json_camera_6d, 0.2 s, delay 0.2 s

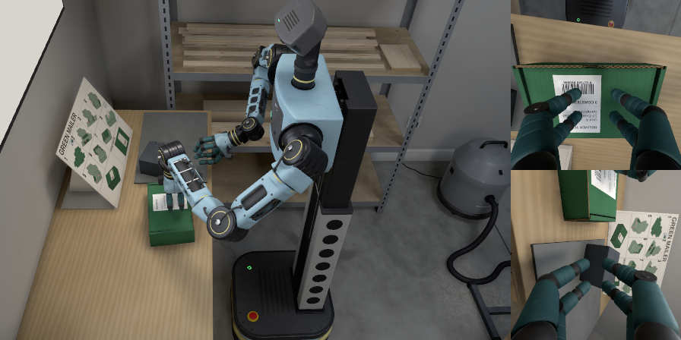R -203 -52 1762, -88 43 21, -44 -57 -69, 15, tips 18 -16 131, 19 15 131, -19 16 131, -19 -16 131. L -267 106 1614, -6 71 70, 18 70 -69, 39, tips 18 28 131, 19 -27 131, -19 -28 131, -19 28 131. Base. Camera 1324, 6 -71 -70
{"right": {"position": [-0.203, -0.052, 1.762], "rotation": [0.178, 0.701, -0.690, -0.441, -0.570, -0.693], "gripper": 0.015, "thumb": [0.018, -0.016, 0.131], "index": [0.019, 0.015, 0.131], "middle": [-0.019, 0.016, 0.131], "ring": [-0.019, -0.016, 0.131]}, "left": {"position": [-0.267, 0.106, 1.614], "rotation": [0.982, -0.081, 0.169, 0.177, 0.702, -0.690], "gripper": 0.039, "thumb": [0.018, 0.028, 0.131], "index": [0.019, -0.027, 0.131], "middle": [-0.019, -0.028, 0.131], "ring": [-0.019, 0.028, 0.131]}, "base": [0.000, 0.000, 0.000]}

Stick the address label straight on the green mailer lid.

{"right": {"position": [-0.202, -0.052, 1.762], "rotation": [0.178, 0.702, -0.690, -0.441, -0.570, -0.693], "gripper": 0.015, "thumb": [0.019, -0.016, 0.131], "index": [0.019, 0.016, 0.131], "middle": [-0.019, 0.016, 0.131], "ring": [-0.019, -0.017, 0.131]}, "left": {"position": [-0.241, 0.130, 1.531], "rotation": [0.982, -0.083, 0.167, 0.177, 0.702, -0.690], "gripper": 0.039, "thumb": [0.019, 0.028, 0.131], "index": [0.019, -0.027, 0.131], "middle": [-0.019, -0.028, 0.131], "ring": [-0.019, 0.028, 0.131]}, "base": [0.000, 0.000, 0.000]}
